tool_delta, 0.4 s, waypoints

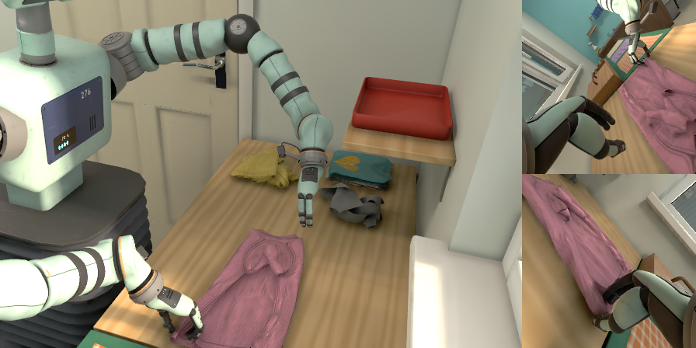R -137 703 570, 0 100 0, 99 0 -17, 28, tips 12 19 104, 18 59 105, 4 60 105. L 116 590 787, 8 98 -16, 16 14 98, 28, tips 12 -19 105, 17 -59 105, 3 -59 105. Base. Camera 723, 1 52 86, 100 -2 0

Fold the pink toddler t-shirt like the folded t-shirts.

R500500500500500500491t501505499i500497500m500497500 L500500500500500500501t500500500i500500500m500500500 B500500500
